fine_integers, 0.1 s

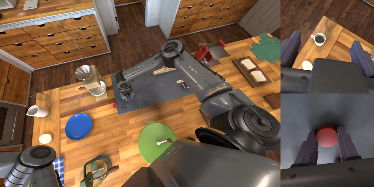R 458 -120 941, 0 0 -100, -26 -96 0, 38. L 685 472 1423, 71 0 -70, 0 -100 0, 94. Base. Head -39 69. Camera 203 -35 1688, 28 -23 -93, -63 -77 0
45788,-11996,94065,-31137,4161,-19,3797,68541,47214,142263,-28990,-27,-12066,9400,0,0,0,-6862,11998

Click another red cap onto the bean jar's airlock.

45800,-12136,95165,-31136,4164,-41,2859,68523,47221,142286,-28991,-27,-12065,9400,-2,-5,-1,-6864,11998
